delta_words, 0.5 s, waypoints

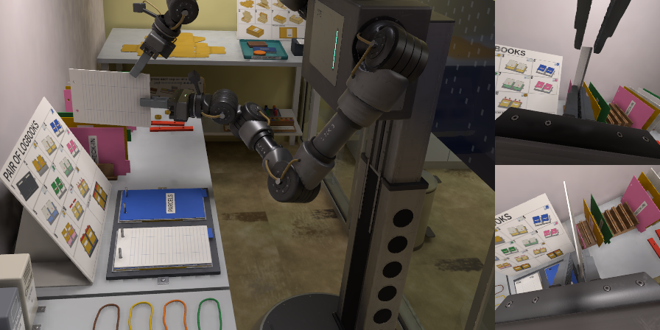R -264 439 1362, -57 82 3, 6 0 100, 20. L -244 523 1360, -100 0 6, 6 3 100, 2. Base. Camera 1616, 2 46 89, 100 -5 0

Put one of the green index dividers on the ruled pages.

R left 5 up 11 away 26 ccw 2 L right 35 down 15 near 31 tipnear 20 ccw 1 tipright 1 close 2 B500500500
